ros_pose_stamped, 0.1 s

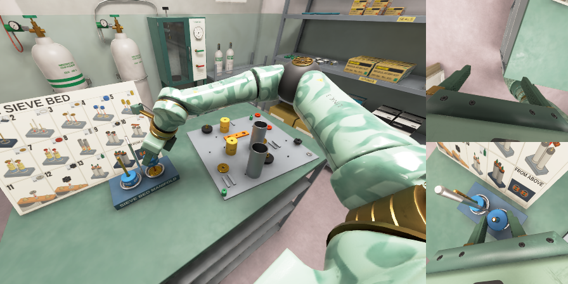R 561 -77 108, 35 38 -86, 73 -68 0, 43. L 409 407 232, 0 0 -100, 0 -100 0, 110. Base. Head -34 40. Camera 163 -48 459, 63 -43 -65, -56 -83 0
right_pose: {position: {x: 0.5611, y: -0.0771, z: 0.1084}, orientation: {x: -0.884, y: -0.383, z: -0.246, w: 0.107}}
right_gripper: {position: 0.0427}
left_pose: {position: {x: 0.4095, y: 0.4066, z: 0.2321}, orientation: {x: 1.000, y: 0.000, z: -0.001, w: 0.000}}
left_gripper: {position: 0.1100}
base: {forward: 0.0000, left: 0.0000, turn_left: 0.000}
head: {pan: -0.598, tilt: 0.701}

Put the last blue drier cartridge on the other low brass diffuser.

right_pose: {position: {x: 0.5610, y: -0.0772, z: 0.0802}, orientation: {x: -0.884, y: -0.383, z: -0.246, w: 0.107}}
right_gripper: {position: 0.0328}
left_pose: {position: {x: 0.4094, y: 0.4068, z: 0.2321}, orientation: {x: 1.000, y: 0.000, z: 0.000, w: 0.000}}
base: {forward: 0.0000, left: 0.0001, turn_left: 0.000}
head: {pan: -0.596, tilt: 0.701}
